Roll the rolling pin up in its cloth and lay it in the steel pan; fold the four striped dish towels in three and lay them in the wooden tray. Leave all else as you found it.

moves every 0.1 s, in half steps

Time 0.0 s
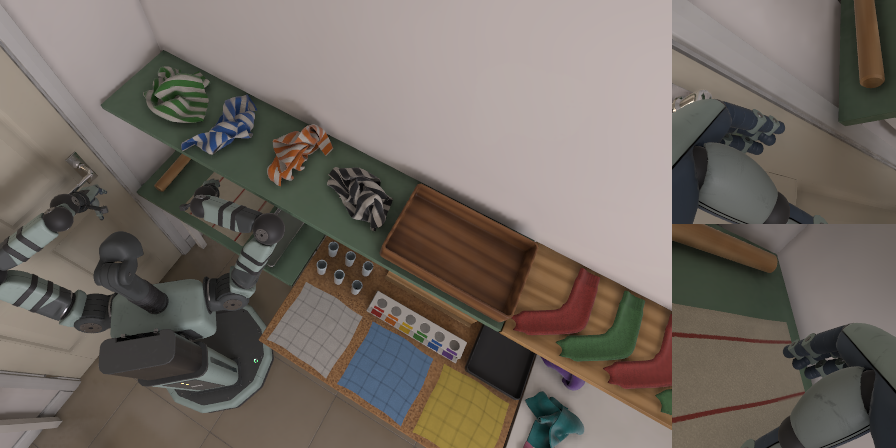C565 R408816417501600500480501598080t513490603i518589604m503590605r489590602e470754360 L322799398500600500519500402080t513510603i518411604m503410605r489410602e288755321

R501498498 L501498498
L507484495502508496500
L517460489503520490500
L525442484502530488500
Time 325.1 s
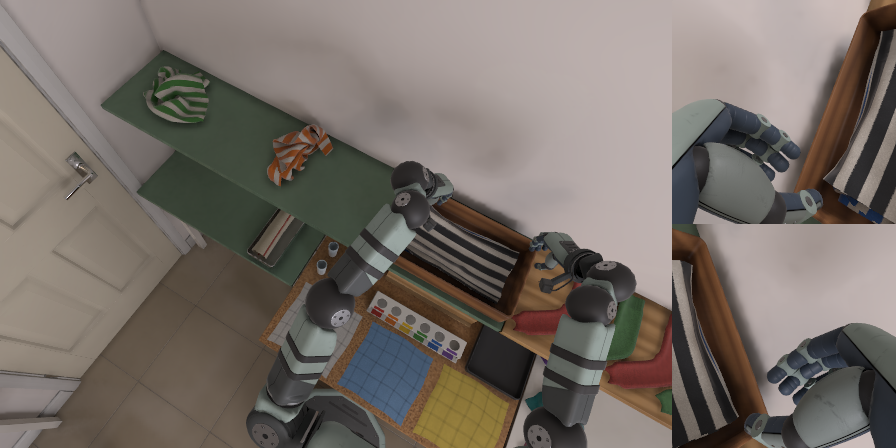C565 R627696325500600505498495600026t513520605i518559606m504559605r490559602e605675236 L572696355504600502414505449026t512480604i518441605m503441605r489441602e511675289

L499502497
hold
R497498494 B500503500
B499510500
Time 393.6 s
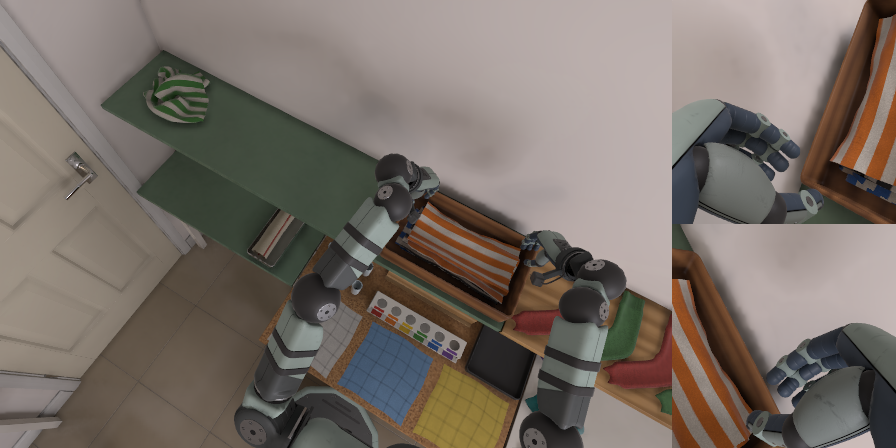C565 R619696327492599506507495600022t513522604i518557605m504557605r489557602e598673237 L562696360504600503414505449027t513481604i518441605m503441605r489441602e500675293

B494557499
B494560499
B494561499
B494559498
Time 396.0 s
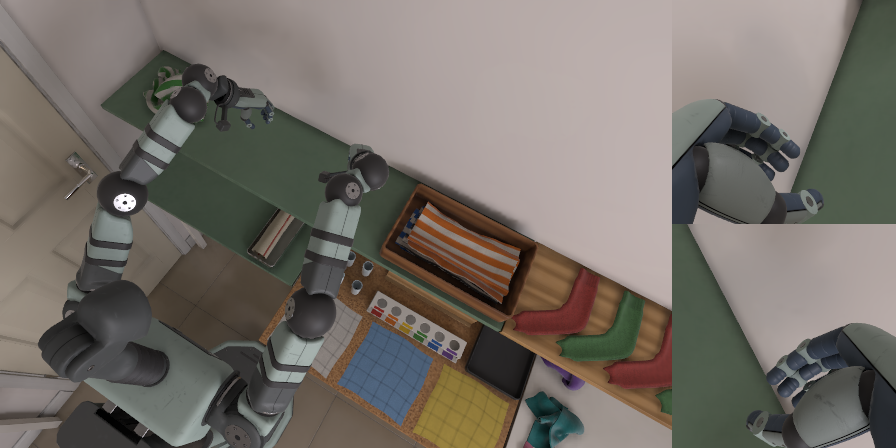C565 R523696375492600506508495600022t513522604i518557605m504557605r489557602e499673286 L466696409505600503414505450027t513481604i518441605m503441605r489441602e402675343

B500564500
B500562500
B500559500
B500555500
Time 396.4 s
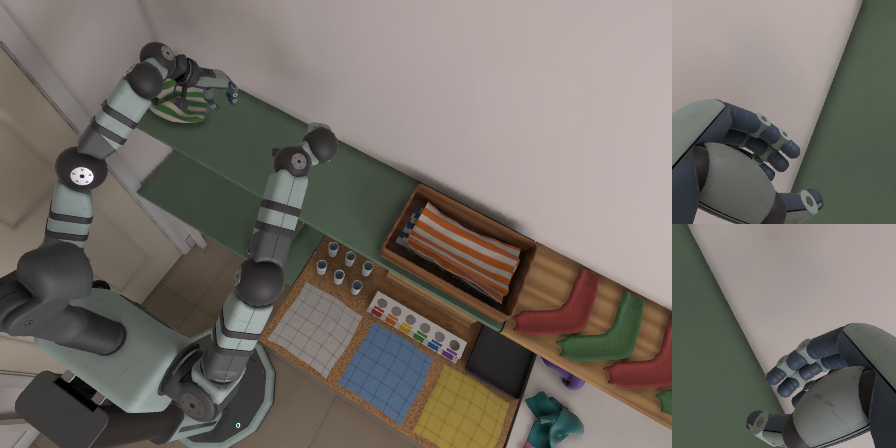C565 R497696391492600506508495600022t513522604i518557605m504557605r489557602e476673299 L439696424505600503414506450027t513481604i518441605m503441605r489441602e379675356

B500550501
B500546501
B500539500
B500532500
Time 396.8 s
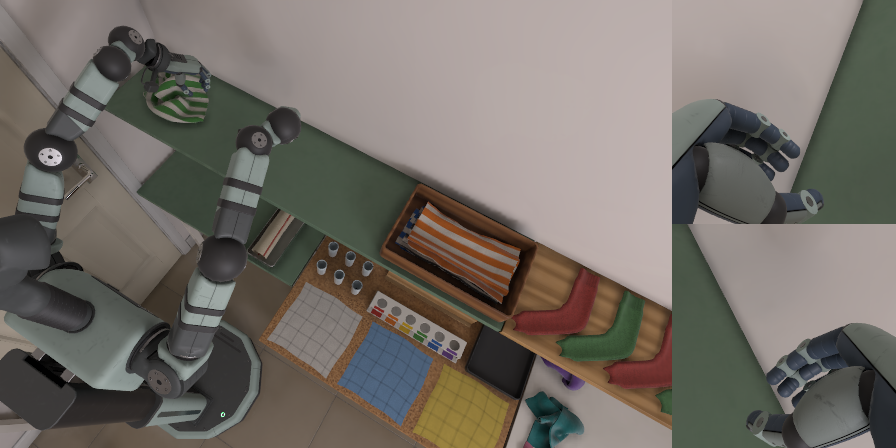C565 R479696401492600506508495600022t513522604i518557605m504557605r489557602e459673309 L421696434505600503414506450027t513481604i518441605m503441605r489441602e362675366

B500525500
B500518500
B500510500
B501506500
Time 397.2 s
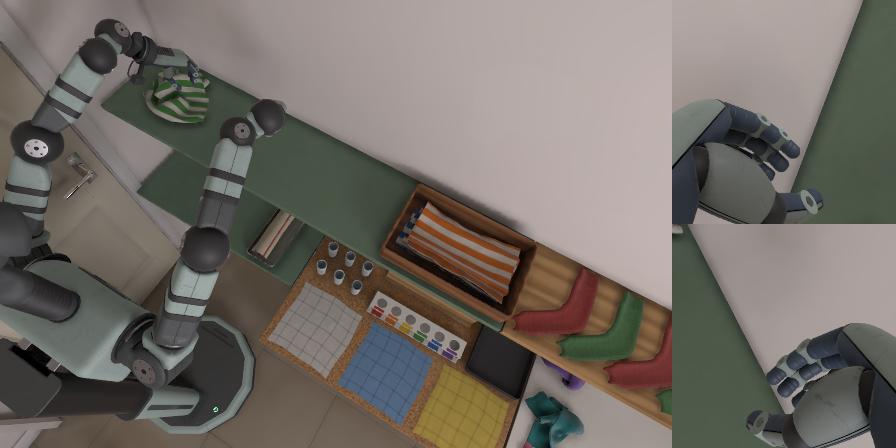C565 R472696405492600506508495600022t513522604i518557605m504557605r489557602e452673313 L414696438505600503414506450027t513481604i518441605m503441605r489441602e355675370

B505513500
B510528500
B514541500
B516546501
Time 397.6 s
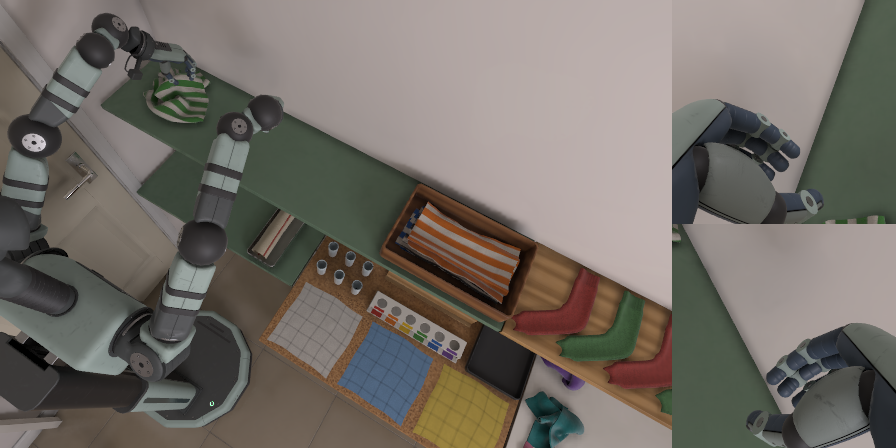C565 R468696410491599506508494600022t513522604i518557605m504557605r489557602e445674322 L410695443504600503414505450027t513481604i518441605m503441605r489441602e348676379

B515544501
B512536501
B507521500
hold
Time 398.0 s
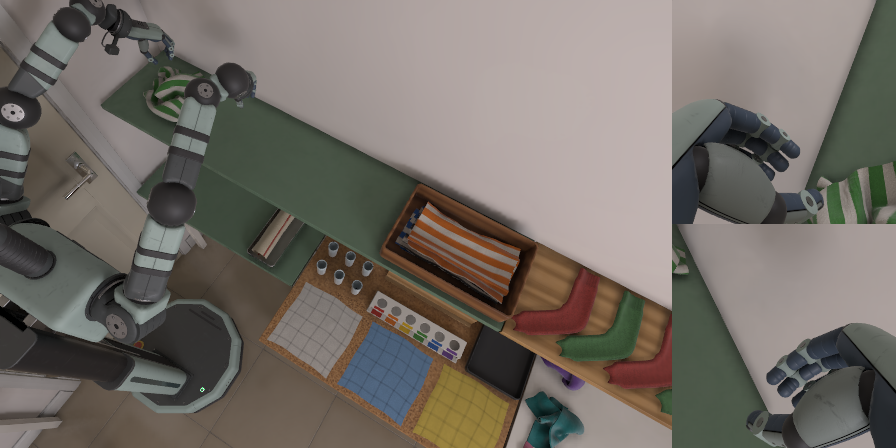C565 R452696428493600505507496600022t513522604i518557605m504557605r489557602e434673333 L394697461506600502414506449027t513481604i518441605m503441605r489441602e337675390

hold
hold
hold
hold
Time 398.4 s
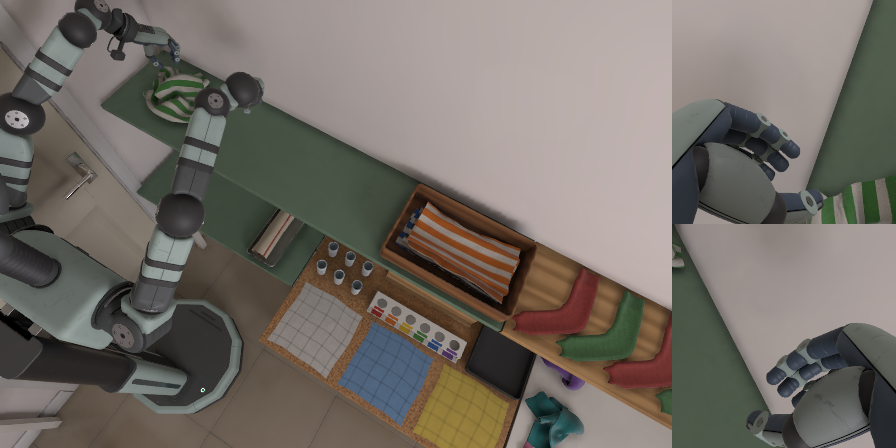C565 R457696422491599506508494600022t513522604i518557605m504557605r489557602e435673333 L399695455504600503414505450027t513481604i518441605m503441605r489441602e337675390

hold
hold
hold
hold
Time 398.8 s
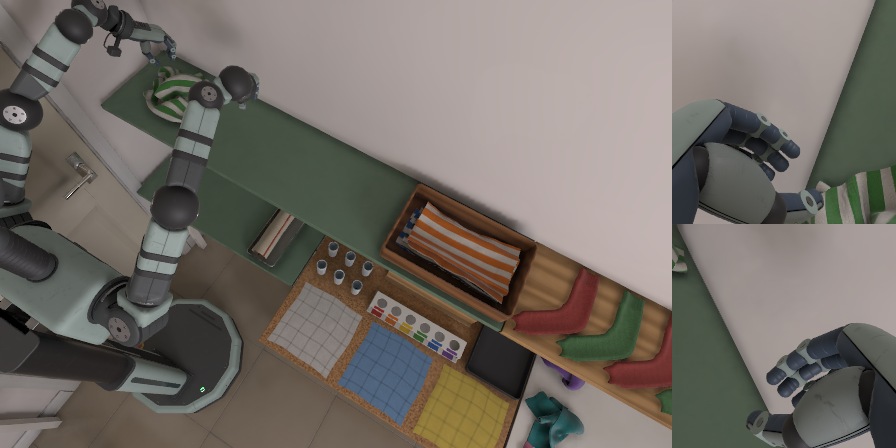C565 R454696425492600505507495600022t513522604i518557605m504557605r489557602e434673333 L396696458505600502414505449027t513481604i518441605m503441605r489441602e337675390

hold
L469502495499494502500
L435506499497488505500
L416504500494486506500
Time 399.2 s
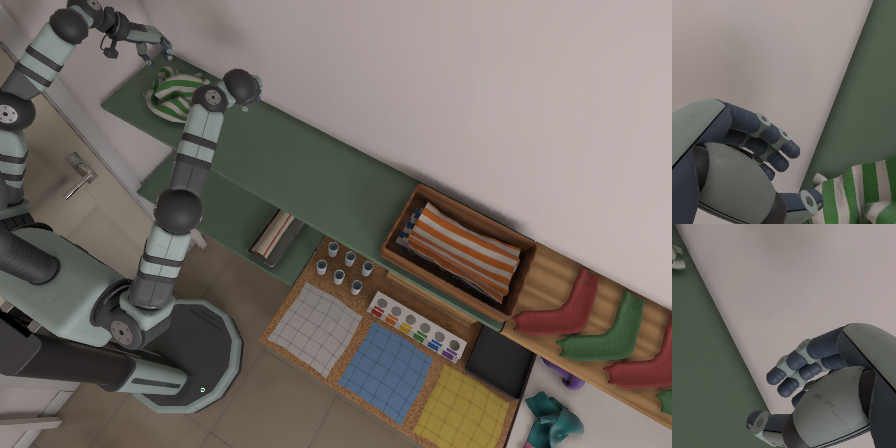C565 R456696424492599506508495600022t513522604i518557605m504557605r489557602e434673333 L394696457504600502415504447027t513481604i518441605m503441605r489441602e332673390

L418502497494486506500
L421502494497486505500
L426502494496486507500
L426502494496484507500
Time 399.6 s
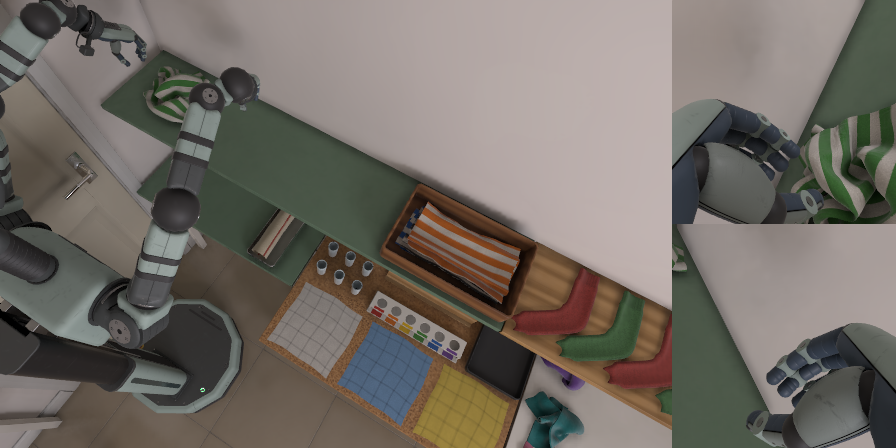C565 R455696424492600506507495600022t513522604i518557605m504557605r489557602e434673333 L377697457500600500421499438027t513481604i518441605m503441605r489441602e320669389

L432502495496486507500
L454502496
L484500496499498502500
L499500497500498500500
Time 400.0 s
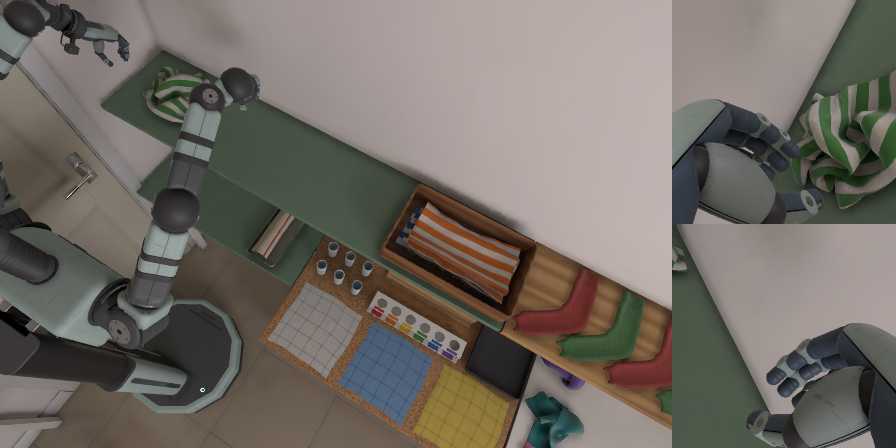C565 R455696424492600506508495600022t513522604i518557605m504557605r489557602e434673333 L365697457496600497426495433027t513481604i518441605m503441605r489441602e314668387

R500500496
hold
hold
hold
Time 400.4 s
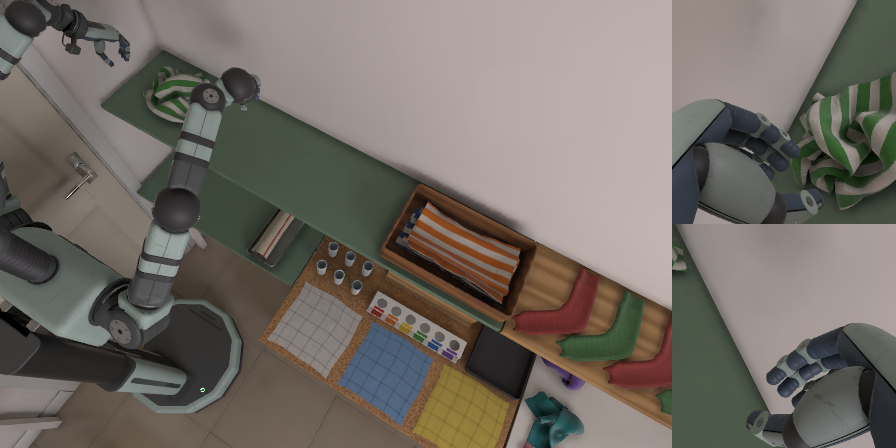C565 R455696424492600506508495600022t513522604i518557605m504557605r489557602e434673333 L365697457496600497427495432027t513481604i518441605m503441605r489441602e315668387

B499496500
B495485500
B490470500
B486457500
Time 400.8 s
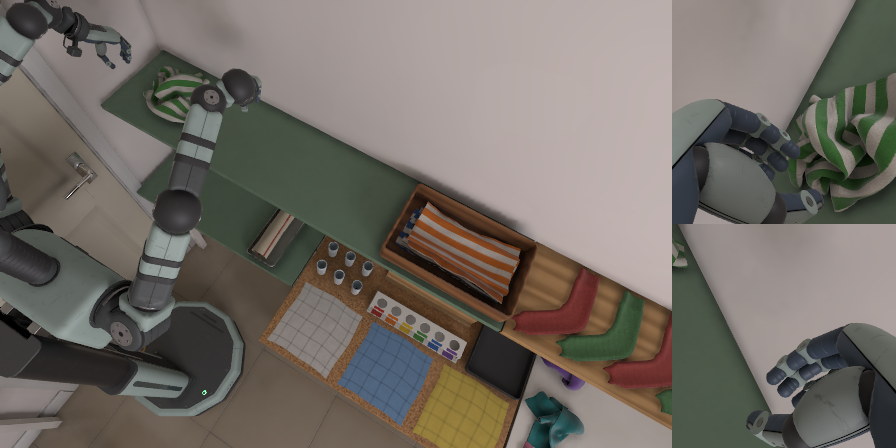C565 R456696423493600505507496600022t513522604i518557605m504557605r489557602e439673328 L366698456497600496427495432027t513481604i518441605m503441605r489441602e319667383

B485452499
B486456499
B489466499
B494483500
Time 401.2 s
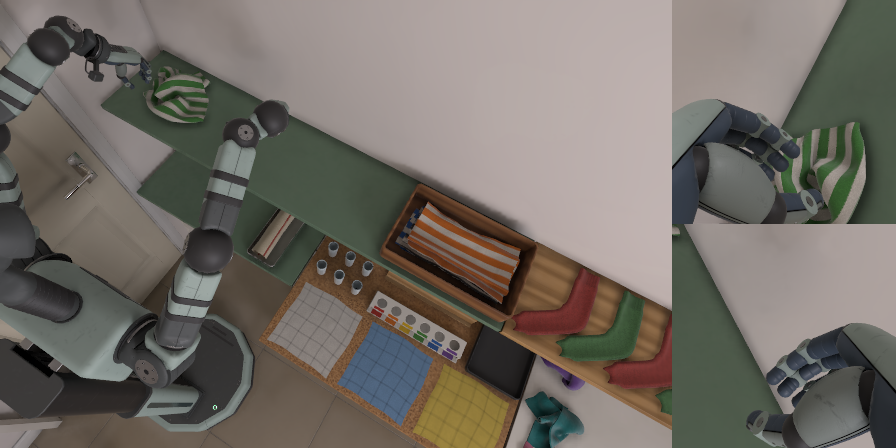C565 R474696404491599507508494600022t513522604i518557605m504557605r489557602e452673314 L384696437495600498426495432027t513481604i518441605m503441605r489441602e332667369

hold
hold
hold
hold
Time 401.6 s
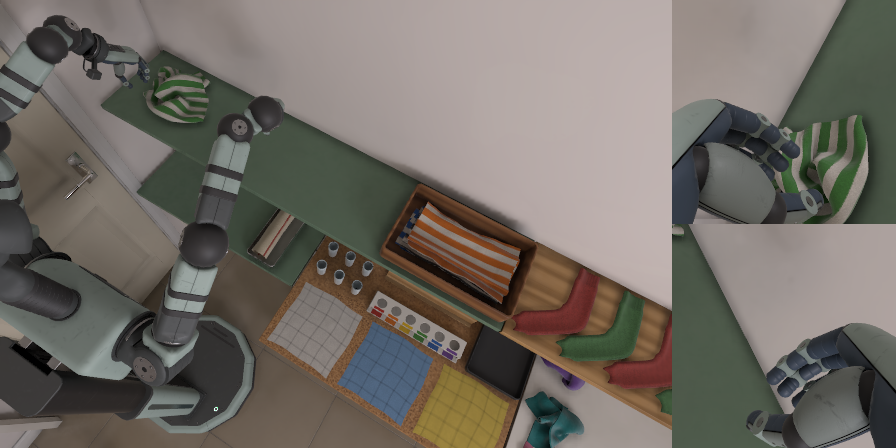C565 R470697407493600505507496600022t513522604i518557605m504557605r489557602e452674314 L381699440497600496427495432027t513481604i518441605m503441605r489441602e332668368

hold
hold
hold
hold
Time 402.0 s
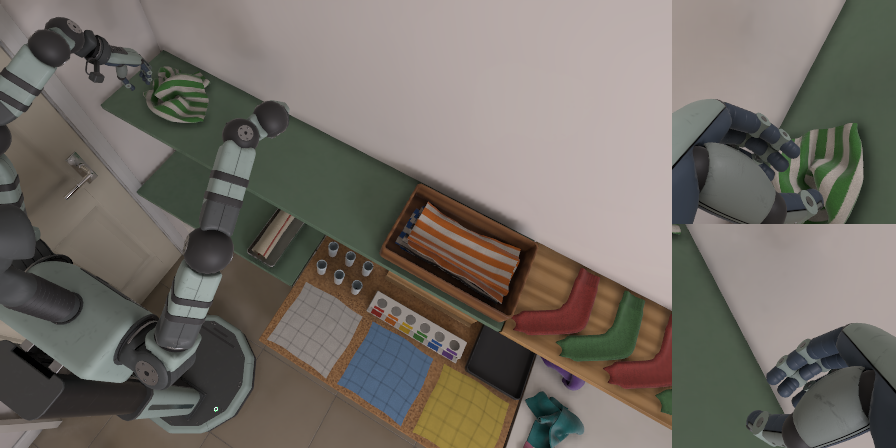C565 R474696403492599506508495600022t513522604i518557605m504557605r489557602e452673313 L385697436496600497426495432027t513481604i518441605m503441605r489441602e333667368

hold
hold
L483514514504502502500t500503500i500497500m500497500r500497500
L474526527506506506500t500505500i500495500m500495500r500495500
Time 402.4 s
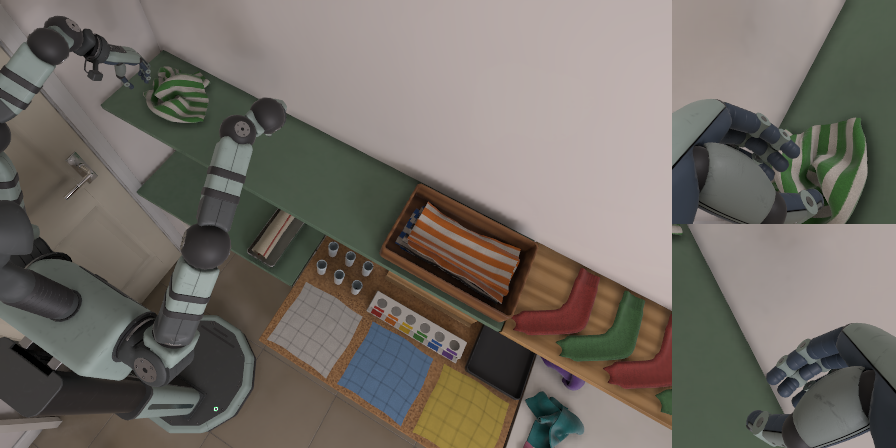C565 R472696405492600505508495600022t513522604i518557605m504557605r489557602e452673314 L382699440496600498426495433028t513481604i518440605m503441605r489440602e332668369

L467536537506508506500
L464538542506506506500
L462538545506506506500
L463536544506506506500
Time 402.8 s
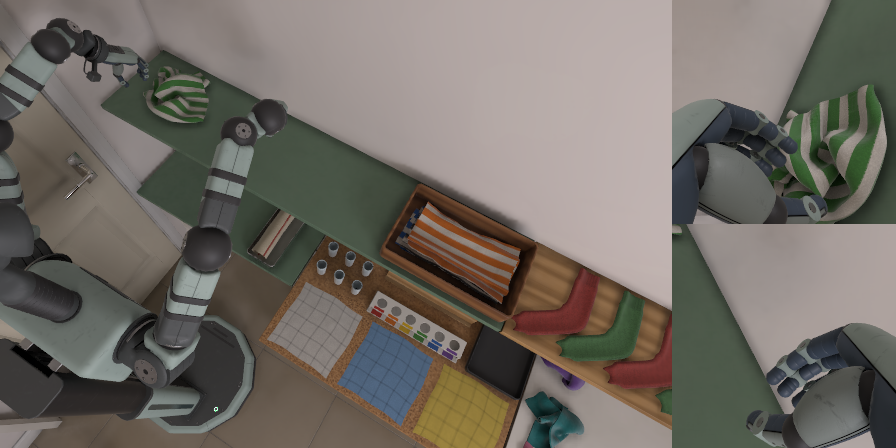C565 R473696405492600506508495600022t513522604i518557605m504557605r489557602e452673314 L375706449491600502423495436036t513485604i518436605m503436605r489436602e330672373

L465536540507506504500
L466536538507506504500
L468538535506508506500
L470544534506508506500
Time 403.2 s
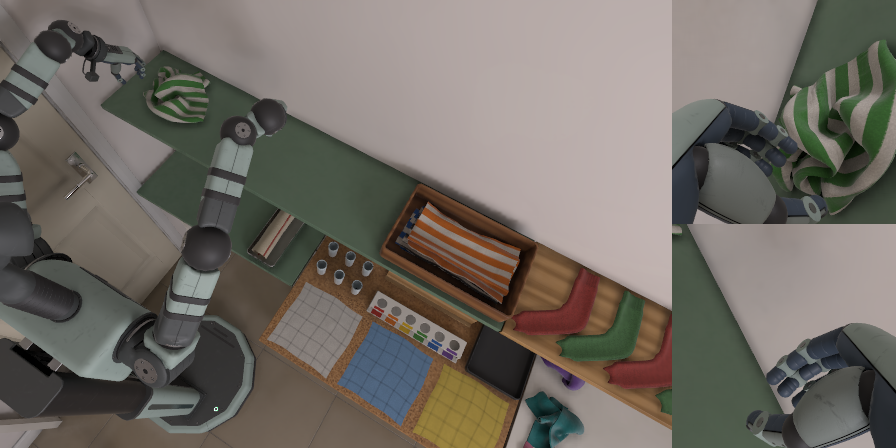C565 R472696405492600506508495600022t513522604i518557605m504557605r489557602e452673314 L368713457489599507421495439037t513485604i518436605m503436605r489436602e328677377

L476548532507508504500
L478554532507508504500
L480556528507508504500
L482552525507506504500
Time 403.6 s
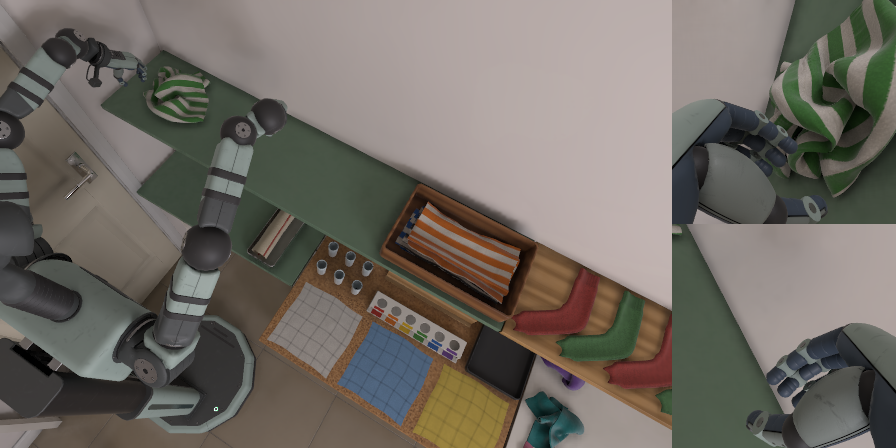C565 R473696405492600506508495600022t513522604i518557605m504557605r489557602e452673314 L362726466486598512417495444037t513485604i518436605m503436605r489436602e325683382

L488530514505504503500
L496510503
hold
hold
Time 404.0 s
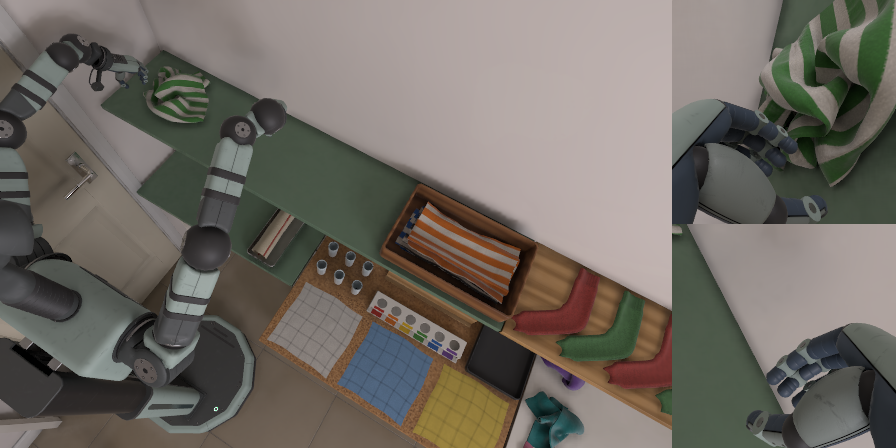C565 R472696405492600506508495600022t513522604i518557605m504557605r489557602e452673313 L361730469485598515416495446037t513485604i518436605m503436605r489436602e324685383

hold
hold
L502498496
L505498496
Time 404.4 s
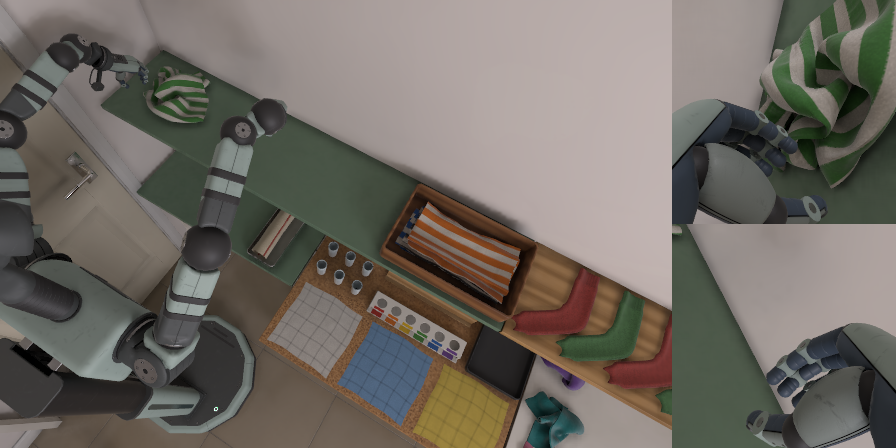C565 R472696405492600506508495600022t513522604i518557605m504557605r489557602e452673314 L361730469485598515416495446037t513485604i518436605m503436605r489436602e324685383

hold
L501496494
hold
hold
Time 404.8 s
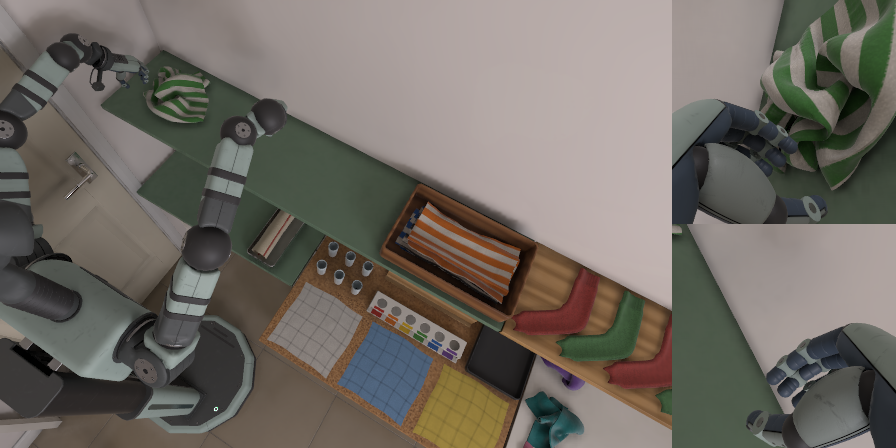C565 R473696405492600506508495600022t513522604i518557605m504557605r489557602e452673314 L361730469485598515416495446037t513485604i518436605m503436605r489436602e325685383

L499512497502506501500t500498500i500502500m500502500r500502500
L500524500504512502500t500496500m500501500
L500530500505514503500t501486498i499507500m500503500
L500528500505514503500t500499500i500501500m500501500
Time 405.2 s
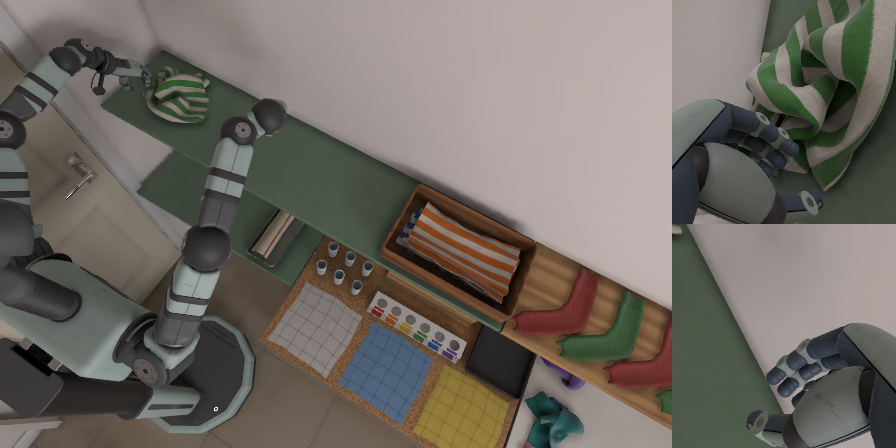C565 R473696405492600506508495600022t513522604i518557605m504557605r489557602e452673314 L361734469485597518413495451030t513480604i518439605m503438605r489437602e323686384

L498528499504514502500t500494499i500504500m500503500
L498526499504514502500t499506501i500498500m500500501
L501514498
L502504496502504501500m500499500
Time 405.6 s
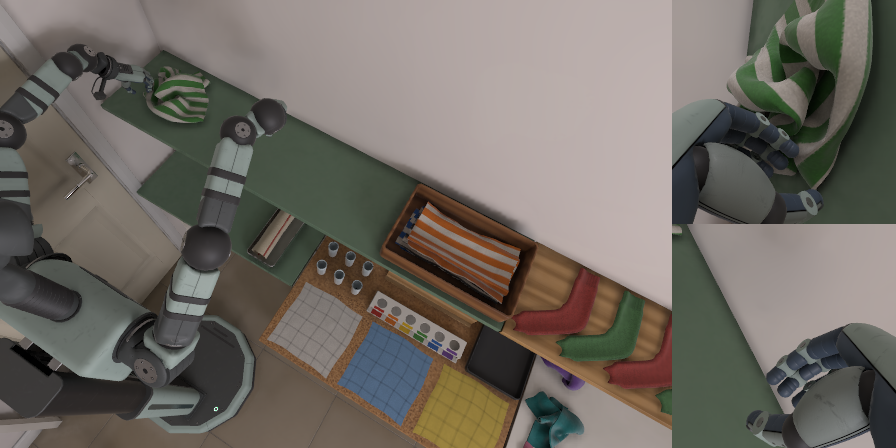C565 R472696405492600506508495600022t513522604i518557605m504557605r489557602e452673314 L361739470485597521409495459029t513481604i518439605m503439606r489438602e321688385

hold
L500498496
L500500496
L498506495500500496500
L499512493502500492500
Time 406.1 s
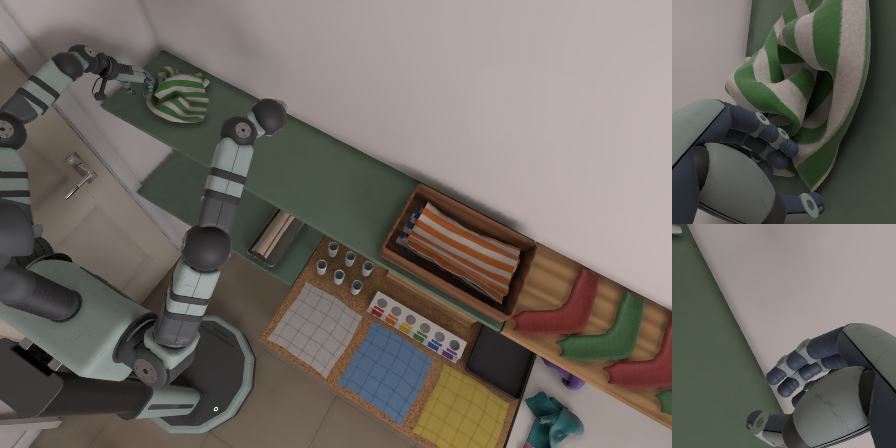C565 R473696405492600506508495600022t513522604i518557605m504557605r489557602e452673314 L361740470485596522409495460031t512483604i518439605m503439605r489438602e320689385

L499516493503498490500
L501514494502500492500
L500506496501500494500
hold
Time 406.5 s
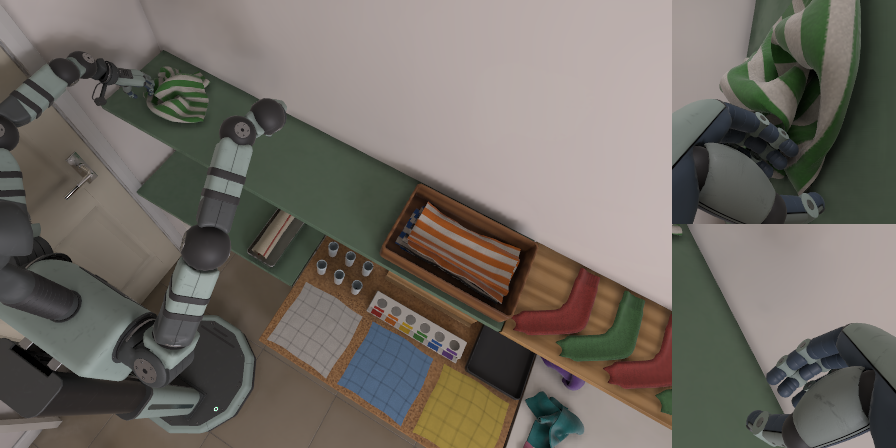C565 R472696405492600506508495600022t513522604i518557605m504557605r489557602e452673314 L361743470492597523409502460031t512483604i518439605m503439605r489438602e316690385

L503498495
hold
L500498496
hold
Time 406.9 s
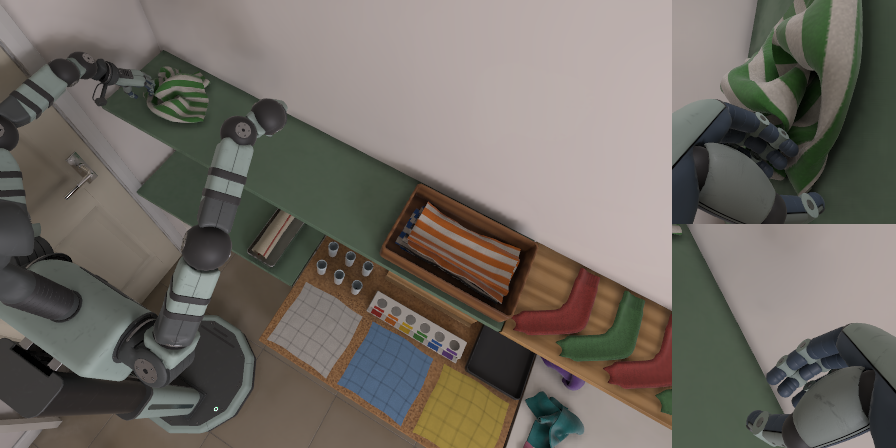C565 R473696405492600506508495600022t513522604i518557605m504557605r489557602e452673314 L361743470492597523409502459031t512483604i518439605m503439605r489438602e315691385

hold
L500502496
L500506496
L501508494
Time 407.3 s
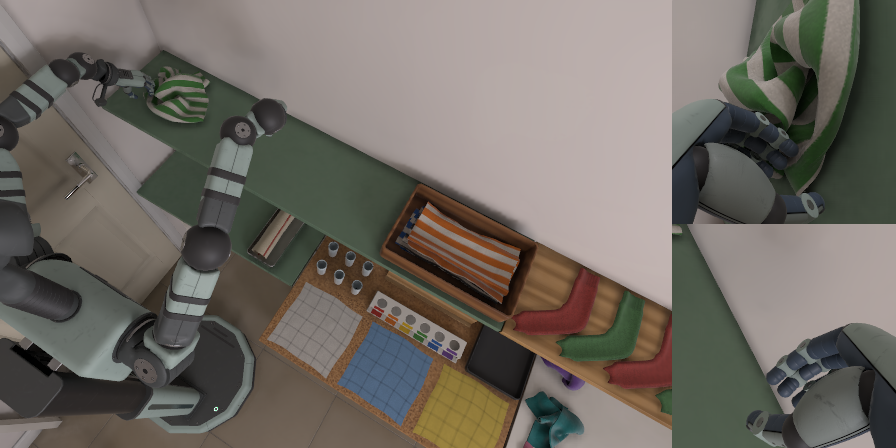C565 R472696405492600506508495600022t513522604i518557605m504557605r489557602e452673314 L361744470492597523409502459031t512483604i518438605m503439605r489438602e315691385

L502508496
L502508496
L500508496
L500508496
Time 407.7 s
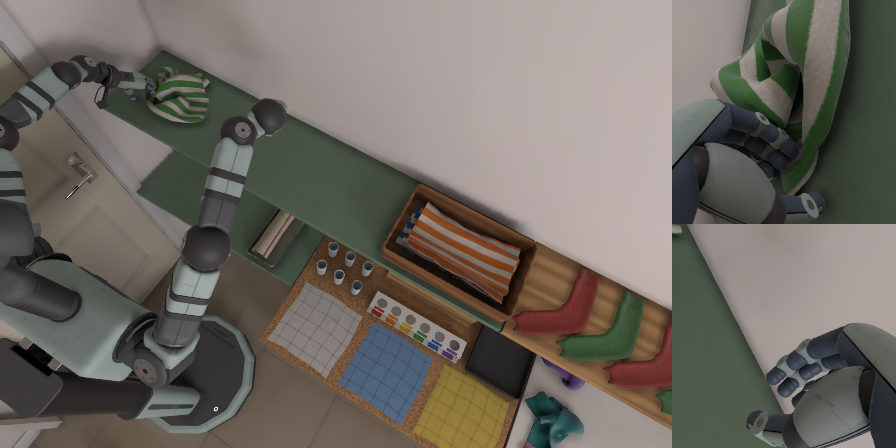C565 R473696405492600506508495600022t513522604i518557605m504557605r489557602e452673314 L361746470492597523409502459031t512483604i518439605m503439605r489438602e315692385

L500508496e504514509
L500508496
L500512496
L502498496
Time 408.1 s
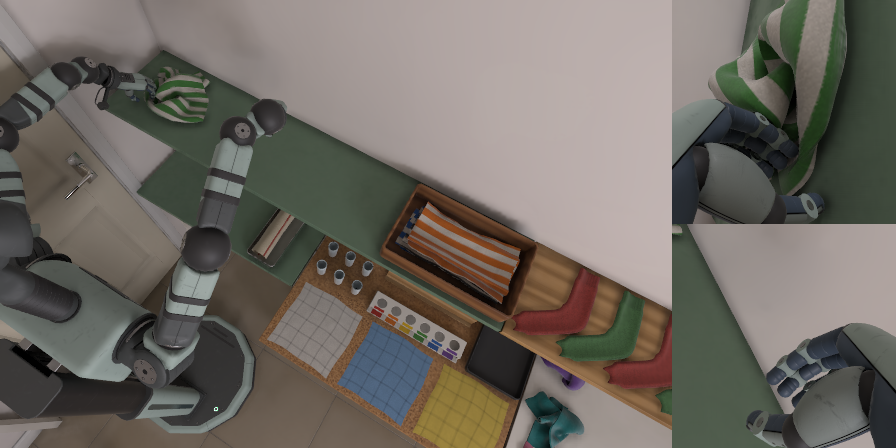C565 R472696405492600506508495600022t513522604i518557605m504557605r489557602e452673314 L361747470493597523409503459031t512483604i517439605m503439605r489438602e314693386

Li501499501
hold
hold
L498500495
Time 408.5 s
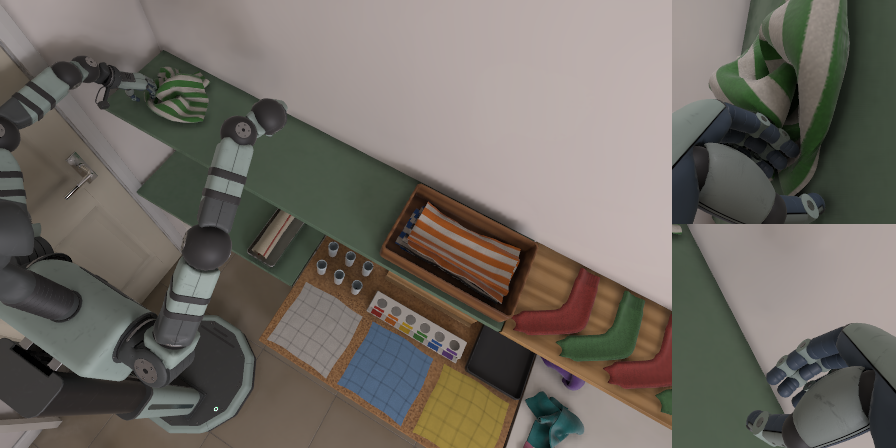C565 R473696405492600506508495600022t513522604i518557605m504557605r489557602e452673314 L362746470492597523409502459032t512483604i518439605m503439605r489438602e314693386

Li500499500
Lt500496500i500504500m500503500r500503500
Lt500495500i500506500m500505500r500504500
Lt500495500m500505500r500504500
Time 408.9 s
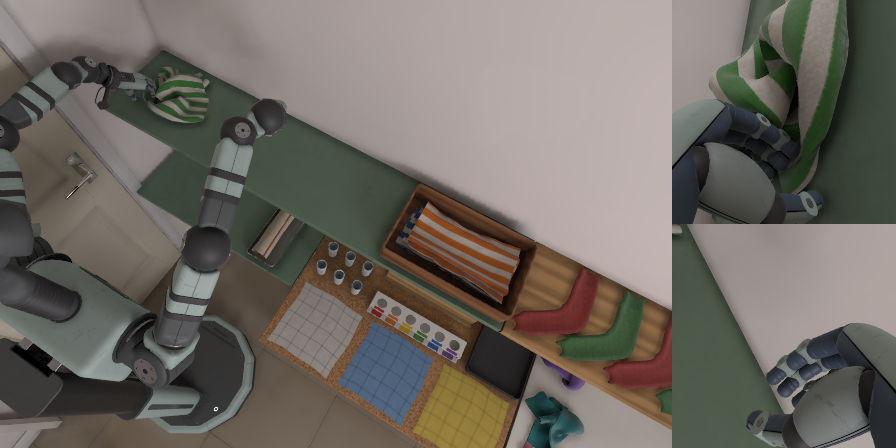C565 R473696405492600506508495600022t513522604i518557605m504557605r489557602e452673314 L362746470492597523409502459027t512480604i518441606m503441605r489440602e314693386

Lt500496500i500507500m500505500r500504500
Lt500496500i500507500m500505500r500504500
Lt500496500i500507499m500505500r500504500
Lt500496500i500508499m500505500r500504500
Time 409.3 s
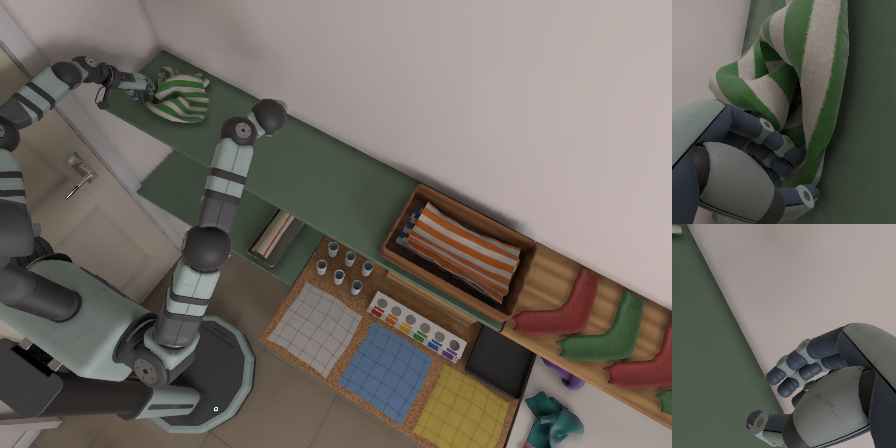C565 R473696405492600506508495600022t513522604i518557605m504557605r489557602e452673314 L362746470492597523409502459015t513476604i518448606m503447605r489445602e314693386

Lt500496500i500507500m500505500r500504500
Lt500496500i500505500m500505500r500504500
Lt500496500i500506500m500505500r500504500
Lt500495500i500507499m500505500r500504500
